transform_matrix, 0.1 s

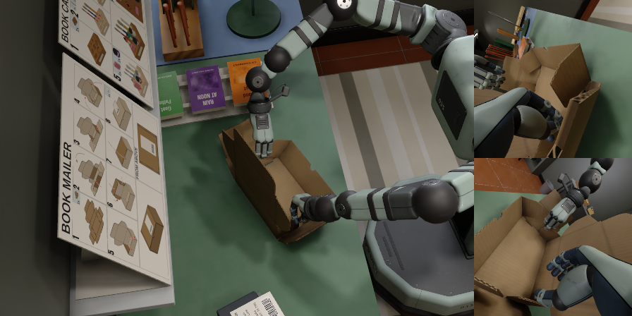R 609 -97 132, 18 0 -98, 2 100 0, 33, tips 12 16 104, 18 62 105, 4 62 105, -10 63 102. L 553 104 53, 28 9 -96, -11 99 6, 0, tips 9 -37 103, 18 -34 101, 2 -46 106, -7 -26 94. Base. Camera 802 930 1653, -6 -55 -83, -97 21 -7
right matrix: -0.984 0.020 0.176 0.609 0.021 1.000 0.000 -0.097 -0.176 0.004 -0.984 0.132; gripper: 0.033; thumb: 0.012 0.016 0.104; index: 0.018 0.062 0.105; middle: 0.004 0.062 0.105; ring: -0.010 0.063 0.102
left matrix: -0.954 -0.110 0.277 0.553 -0.087 0.992 0.092 0.104 -0.285 0.064 -0.956 0.053; gripper: 0.000; thumb: 0.009 -0.037 0.103; index: 0.018 -0.034 0.101; middle: 0.002 -0.046 0.106; ring: -0.007 -0.026 0.094
base: 0.000 0.000 0.000

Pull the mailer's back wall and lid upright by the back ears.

right matrix: -0.968 -0.124 0.218 0.625 -0.129 0.992 -0.010 -0.101 -0.214 -0.038 -0.976 0.127; gripper: 0.034; index: 0.018 0.063 0.105
left matrix: -0.959 -0.110 0.261 0.552 -0.088 0.992 0.094 0.106 -0.269 0.067 -0.961 0.046; thumb: 0.017 -0.056 0.095; index: 0.016 -0.029 0.098; middle: 0.005 -0.027 0.096; ring: -0.009 -0.033 0.099
